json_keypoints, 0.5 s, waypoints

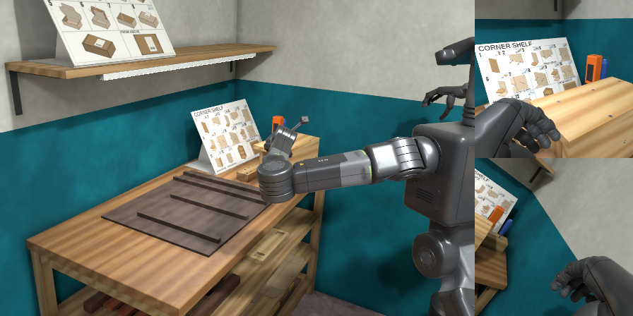R 434 -299 352, 41 11 -91, 87 24 42, 70, tips 15 4 124, 21 89 125, 4 89 125, -12 90 122, -28 92 108. L 560 277 194, 35 -57 -74, -94 -25 -25, 43, tips 15 -18 124, 21 -76 125, 4 -76 125, -12 -77 122, -27 -79 109. Base. Camera -756 990 689, 88 -35 -34, -36 -93 3
{"right": {"points": [385.7, -312.8, 460.8, 395.3, -309.8, 333.1, 473.6, -288.4, 370.9], "thumb": [15.0, 4.4, 124.4], "index": [20.9, 89.0, 125.3], "middle": [3.8, 89.1, 125.4], "ring": [-12.3, 90.1, 121.6], "little": [-27.6, 91.5, 108.4]}, "left": {"points": [517.9, 345.8, 282.8, 530.5, 269.6, 185.7, 589.6, 285.4, 201.6], "thumb": [15.0, -17.8, 124.1], "index": [20.9, -76.2, 125.1], "middle": [4.0, -75.8, 125.0], "ring": [-12.4, -77.0, 121.6], "little": [-27.4, -78.9, 109.2]}, "base": [0.0, 0.0, 0.000]}

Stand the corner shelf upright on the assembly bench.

{"right": {"points": [385.5, -312.6, 460.9, 395.0, -309.5, 333.2, 473.5, -288.1, 371.0], "thumb": [15.1, 4.6, 124.4], "index": [21.1, 89.3, 125.3], "middle": [3.8, 89.3, 125.4], "ring": [-12.2, 90.3, 121.6], "little": [-27.6, 91.6, 108.4]}, "left": {"points": [527.2, 402.5, 186.1, 551.1, 299.9, 120.5, 605.5, 332.2, 120.3], "thumb": [15.1, -17.7, 124.0], "index": [20.9, -75.8, 125.4], "middle": [4.0, -75.9, 125.0], "ring": [-12.5, -76.8, 121.6], "little": [-27.3, -79.7, 108.9]}, "base": [0.2, 0.1, 0.000]}
